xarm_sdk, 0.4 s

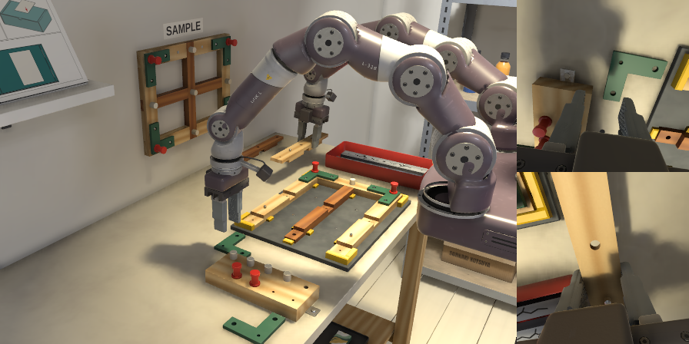R 603 -234 73, 7 0 -100, 100 -1 7, 39. L 491 329 82, -1 0 -100, 0 -100 0, 41. Base. Camera -126 1135 647, 51 -76 -40, -83 -56 2
right.set_servo_cartesian([603.2, -233.7, 73.2, 175.8, 0.2, 89.5])
right.set_gripper_position(356)
left.set_servo_cartesian([491.2, 328.7, 81.9, -180.0, 0.4, -0.1])
left.set_gripper_position(368)
base.move(0.0, 0.0, 0.0)

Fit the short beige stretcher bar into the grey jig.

right.set_servo_cartesian([578.1, -190.5, 104.8, 176.1, 0.3, 80.2])
right.set_gripper_position(267)
left.set_servo_cartesian([491.1, 328.5, 82.0, -180.0, 0.4, -0.1])
base.move(0.2, 0.0, 0.0)
